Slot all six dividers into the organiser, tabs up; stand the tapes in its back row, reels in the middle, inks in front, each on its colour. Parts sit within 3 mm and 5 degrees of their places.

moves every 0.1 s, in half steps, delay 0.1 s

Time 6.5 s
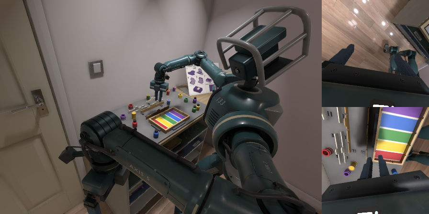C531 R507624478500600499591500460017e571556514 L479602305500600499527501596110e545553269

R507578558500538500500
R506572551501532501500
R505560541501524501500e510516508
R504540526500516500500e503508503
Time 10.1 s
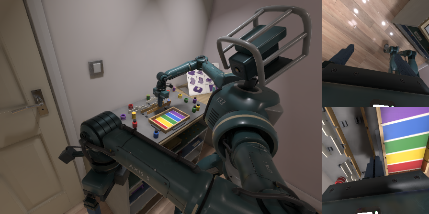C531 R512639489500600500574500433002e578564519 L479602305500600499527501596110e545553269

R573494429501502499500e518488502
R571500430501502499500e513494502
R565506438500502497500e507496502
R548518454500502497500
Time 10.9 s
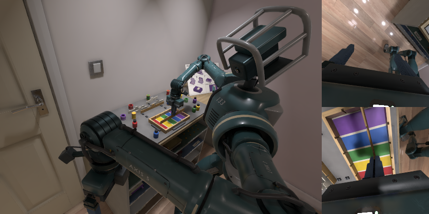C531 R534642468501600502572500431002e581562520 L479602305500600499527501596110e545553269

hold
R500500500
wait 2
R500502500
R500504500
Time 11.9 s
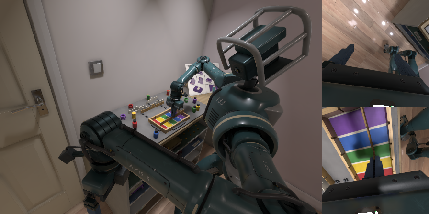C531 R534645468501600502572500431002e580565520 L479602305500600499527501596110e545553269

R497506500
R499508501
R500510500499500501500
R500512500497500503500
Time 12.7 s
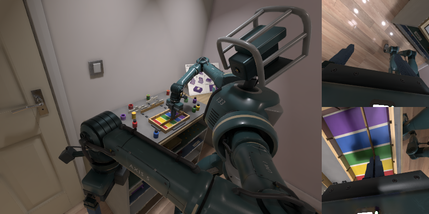C531 R534649468500600500572500431002e581567520 L479602305500600499527501596110e545553269

R500510500e503518503
R500510500
R500508500
R500506500
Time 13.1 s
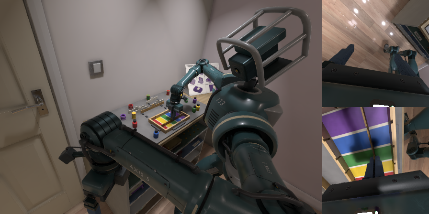C531 R534651468500600500572500431002e581570521 L479602305500600499527501596110e545553269

hold
hold
R500500500
hold
hold
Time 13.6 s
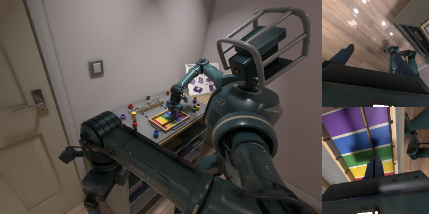C531 R534651468500600500572500431002e581570521 L479602305500600499527501596110e545553269

hold
R500500500500500500511
hold
hold
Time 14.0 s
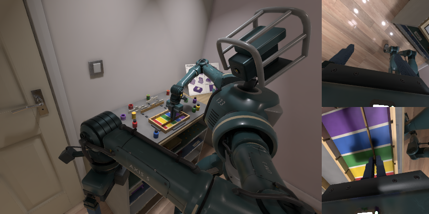C531 R534651468500600500572500431012e581570521 L479602305500600499527501596110e545553269

hold
R500496500
R499488499
R499476499
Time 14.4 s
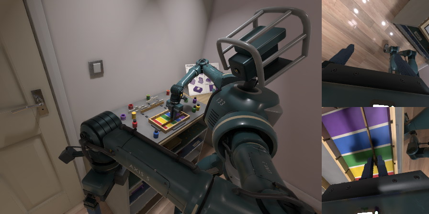C531 R534651468500600500572500431013e581570521 L479602305500600499527501596110e545553269

R500464500
R496462504500500500504
R487478515
R473494530
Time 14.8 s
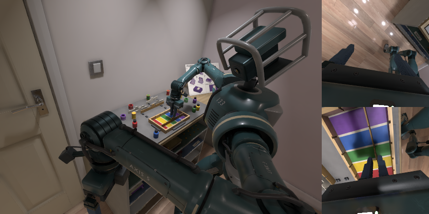C531 R533643468499600500572500431017e583568521 L479602305500600499527501596110e545553269

R456500550
R444500567
R437500576e493498498
R434500579e485494495
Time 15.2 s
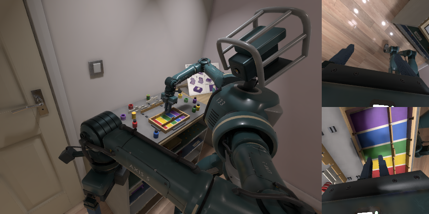C531 R523643480500600500572500431017e583568521 L479602305500600499527501596110e545553269

R431500579
R432500577
R434498576
R440500573
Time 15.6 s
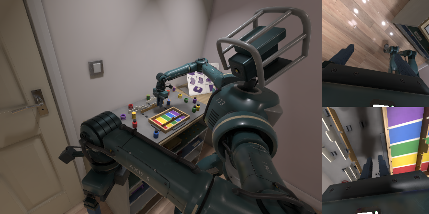C531 R508643497500600500572500431017e578568520 L479602305500600499527501596110e545553269

R449502560
R462504542
R479508524
R491512511
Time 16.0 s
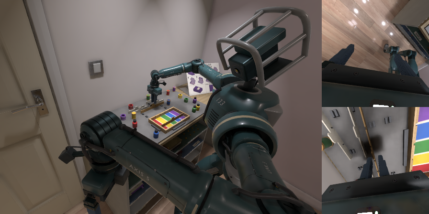C531 R498644509500600500572500431017e571569517 L479602305500600499527501596110e545553269

hold
R499502501
hold
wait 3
R503500500
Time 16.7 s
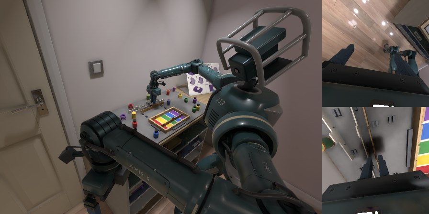C531 R497645509500600500572500431017e570570517 L479602305500600499527501596110e545553269

hold
hold
hold
R500510500
R500520500
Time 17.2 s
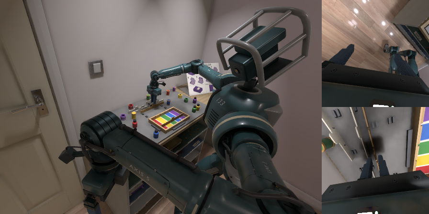C531 R498645509500600500572500431017e570570517 L479602305500600499527501596110e545553269

R500528500
R499530501
R499524501
R501514501
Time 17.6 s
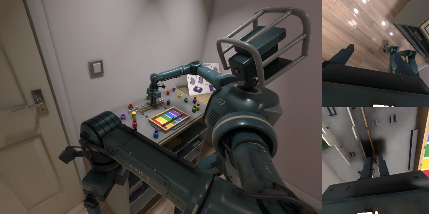C531 R497651509500600500572500431017e569573516 L479602305500600499527501596110e545553269

R500506500
hold
R500500500
R500500500500500500483
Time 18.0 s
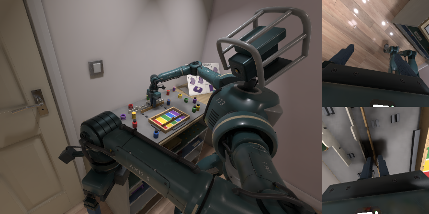C531 R497652509500600500572500431017e569573516 L479602305500600499527501596110e545553269

hold
hold
hold
hold
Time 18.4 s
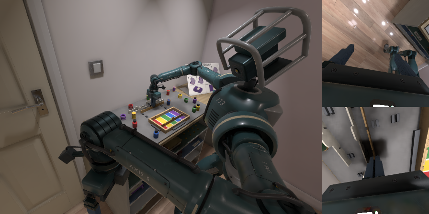C531 R497652510500600500572500431002e569573516 L479602305500600499527501596110e545553269

hold
R500486500e503490500
R500470500e503482500
R501442499e510472502
R504422496
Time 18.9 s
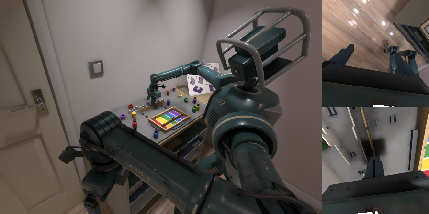C531 R497649510500600500572500431002e569572516 L479602305500600499527501596110e545553269

R512426484
R524444467
R545470446
R559490428501500499500
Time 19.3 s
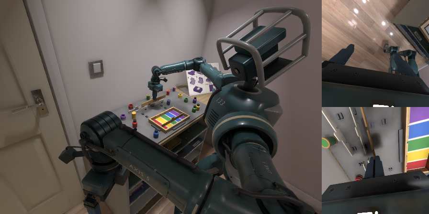C531 R500635506500600500572501431002e574566518 L479602305500600499527501596110e545553269

R566498418
R569502416500500497500
R566510421e517494504
R560522427500500497500
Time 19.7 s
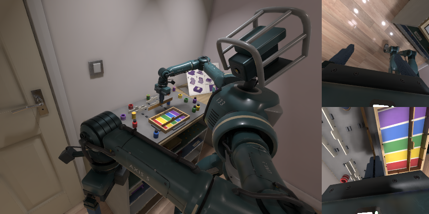C531 R514633489500600502572501431002e581565520 L479602305500600499527501596110e545553269

R545538446
R530548465
R514538482
R503520494
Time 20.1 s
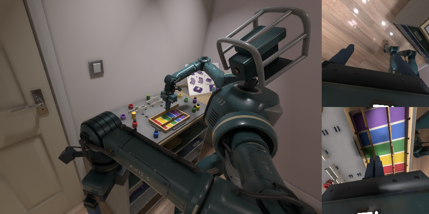C531 R525641477501600502572500431002e582566521 L479602305500600499527501596110e545553269

R500508500
hold
hold
hold
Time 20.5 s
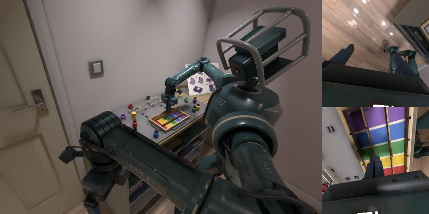C531 R525643476501600502572500431002e581567520 L479602305500600499527501596110e545553269

R500502500
R500504500
R500506500501500499500
R500506500
R500508500
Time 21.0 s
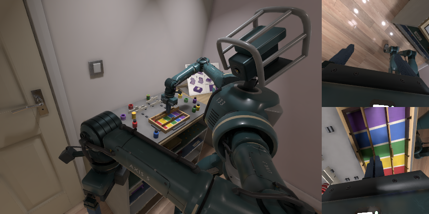C531 R525644476502600502572500431002e581567520 L479602305500600499527501596110e545553269

R499508499
R499506499
R499506499499500501500
R500508500
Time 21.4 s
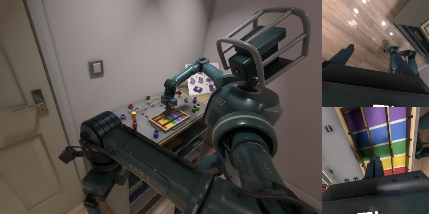C531 R525646476502600502572500431002e580567520 L479602305500600499527501596110e545553269

R501510501499500501500
R501512501497500503500
R500512500
R500512500
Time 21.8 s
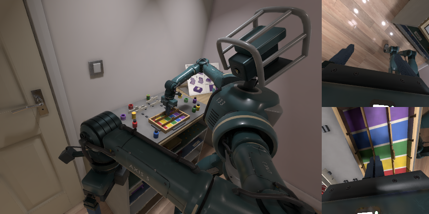C531 R525648476500600500572500431002e581569521 L479602305500600499527501596110e545553269

R500510500
R500510500
R500510500
R500508500
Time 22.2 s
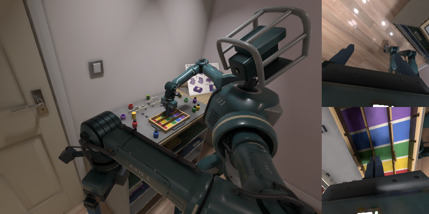C531 R525651476500600500572500431002e580570521 L479602305500600499527501596110e545553269

R500508500
hold
R500506500500500500500
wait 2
R500500500
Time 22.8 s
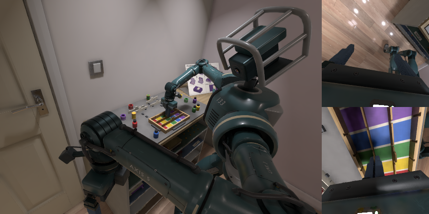C531 R525651476500600500572500431002e580570521 L479602305500600499527501596110e545553269

hold
hold
hold
R500500500500500500511
hold
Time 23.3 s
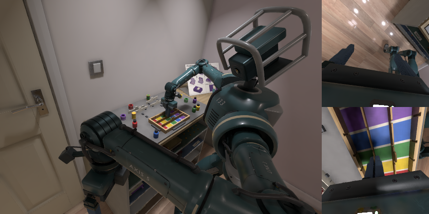C531 R525651476500600500572500431002e580570521 L479602305500600499527501596110e545553269

hold
hold
R500498500
R500488500
R500476500
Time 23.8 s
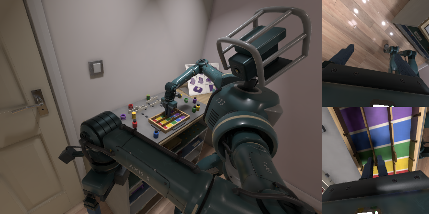C531 R525651476500600500572500431013e580570521 L479602305500600499527501596110e545553269

R500464500
R496462501500500500504
R484476506
R465492512
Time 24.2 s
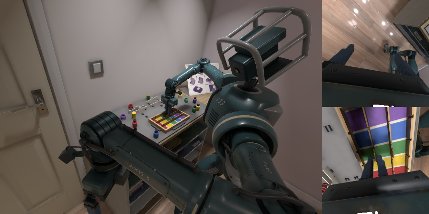C531 R525644476500600500573500431016e582568521 L479602305500600499527501596110e545553269

R439498522
R421500529
R408500532e443494476
R403500533e438494470
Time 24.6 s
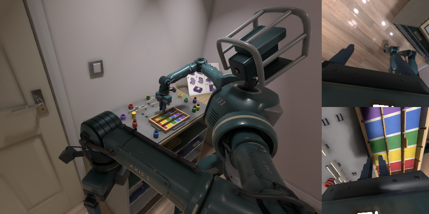C531 R513643481500600500572500431017e575568518 L479602305500600499527501596110e545553269

R402500535
R402502535
R405500535
R412500531
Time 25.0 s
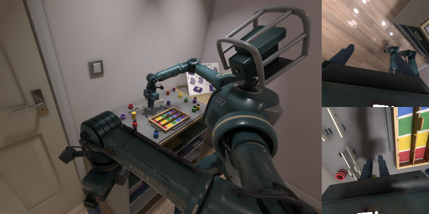C531 R491643488500600500572500431017e560568511 L479602305500600499527501596110e545553269

R428502525
R450506519
R473510511
R487510506
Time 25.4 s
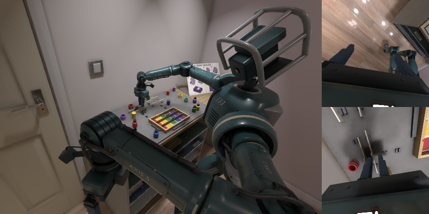C531 R476644493500600500572499431017e549572502 L479602305500600499527501596110e545553269

hold
hold
hold
R500510500
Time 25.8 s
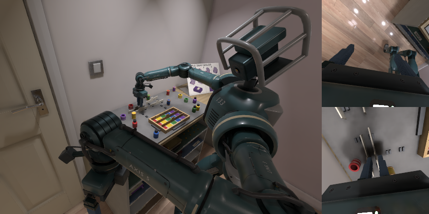C531 R474645494500600500572500431017e547574500 L479602305500600499527501596110e545553269

R501520499
R501530499
R500532500
R500526500
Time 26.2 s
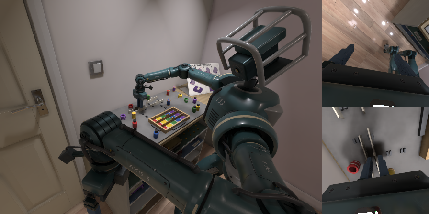C531 R474649494500600500572500431017e547575500 L479602305500600499527501596110e545553269

R499512501
R500504500
hold
hold
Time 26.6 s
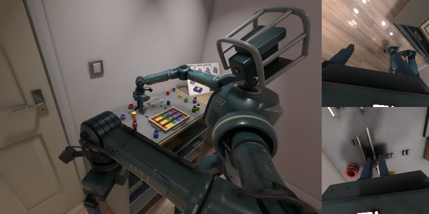C531 R474652494500600500572500431017e547577500 L479602305500600499527501596110e545553269

R500500500500500500483
hold
hold
hold
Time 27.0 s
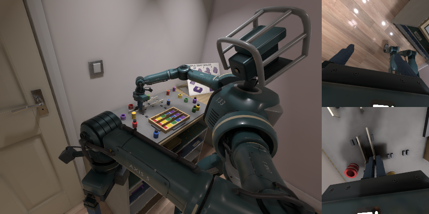C531 R474652494500600500572500431003e547577500 L479602305500600499527501596110e545553269

hold
hold
R500486500
R500470500
R501442499500496500500
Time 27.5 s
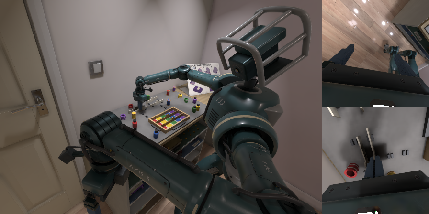C531 R474652494500600500572500431002e547577500 L479602305500600499527501596110e545553269

R507422496500492500500
R519424491500484500500
R529444484500476500500e522462518
R539470481500468497500
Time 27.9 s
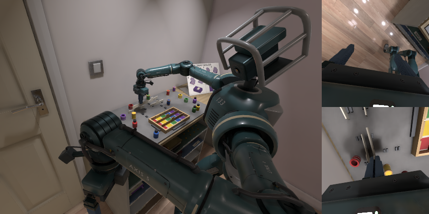C531 R476637493499600500577501436002e550570503 L479602305500600499527501596110e545553269

R544490477500462497500
R544500477501462499500
R544500477500462500500
R544500477500462500500
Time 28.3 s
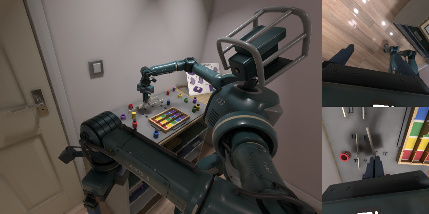C531 R485633488500600501591501459002e557565508 L479602305500600499527501596110e545553269

R545500478501460499500
R545500478501460499500
R544502477499462499500
R544500477499462499500
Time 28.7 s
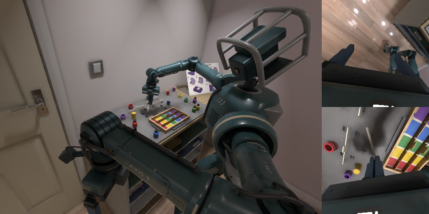C531 R495633483500600502599501487002e563565512 L479602305500600499527501596110e545553269

R542500478501462499500
R544500477501462499500e524492511
R544500477500462500500
R544500477500462500500
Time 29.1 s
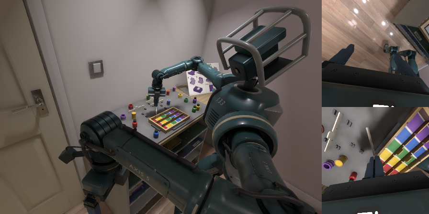C531 R504633478499600503599500516002e568564515 L479602305500600499527501596110e545553269

R544500477500460500500
R544500477501460499500
R544500477501462499500
R542500478500462500500
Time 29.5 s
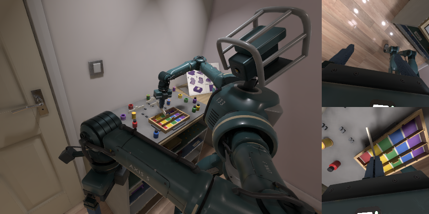C531 R514633473498600503589500545002e573564517 L479602305500600499527501596110e545553269

R541502479500464500500
R536510481500468500500
R529520484500476500500
R519536491500486500500e501506501
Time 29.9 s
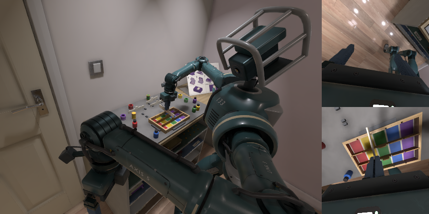C531 R523634469497600503574500567002e577565519 L479602305500600499527501596110e545553269

R509546495500492500500
R501536499
R500522500
hold
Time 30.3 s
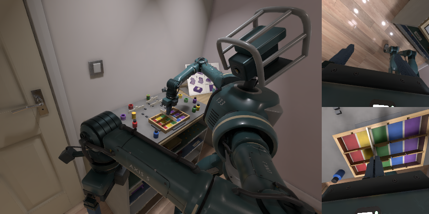C531 R525643467497600503569500573002e577568519 L479602305500600499527501596110e545553269

R500502500
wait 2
R500502500
R500504500501500501500
R500506500
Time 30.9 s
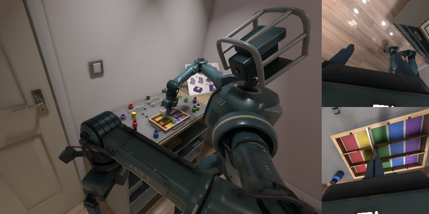C531 R525643467497600503569500572002e577568519 L479602305500600499527501596110e545553269

R500506500
R500506500
R501506499
R503508497
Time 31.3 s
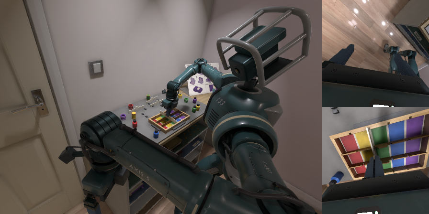C531 R525645467496600503569500573002e576569519 L479602305500600499527501596110e545553269

R501508499499500499500
R500510500497500497500
R499512501497500497500
R499512501497500497500
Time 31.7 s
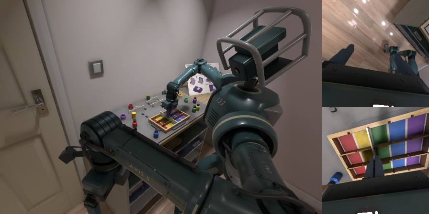C531 R525646467497600502569500572002e576569519 L479602305500600499527501596110e545553269

R500512503497500497500
R500514503
R500514500499500499500
R500514500
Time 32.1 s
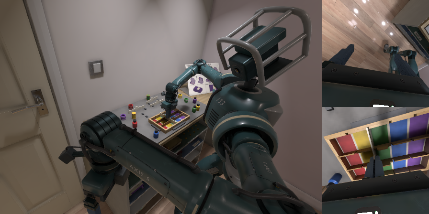C531 R525649468499600500569500572002e576571519 L479602305500600499527501596110e545553269

R500514500
R500512500
R500510500
hold
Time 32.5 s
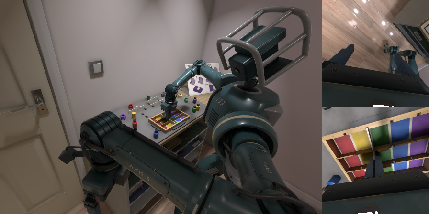C531 R525651467499600500569500572002e575572519 L479602305500600499527501596110e545553269

R500506500
hold
hold
R500500500
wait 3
R500500500500500500511
hold
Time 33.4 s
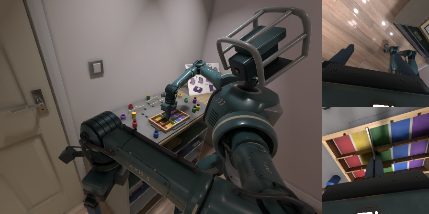C531 R525651467500600500569500572002e575572519 L479602305500600499527501596110e545553269

hold
hold
R500496500
R500486500
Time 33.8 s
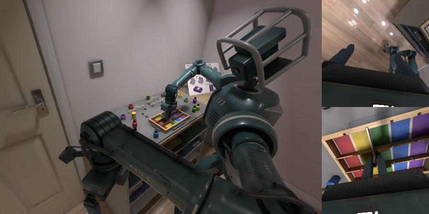C531 R525651467500600500569500572013e575572519 L479602305500600499527501596110e545553269

R500470503
R498454504500504500500
R497452511500510500504
R492472524500518500500
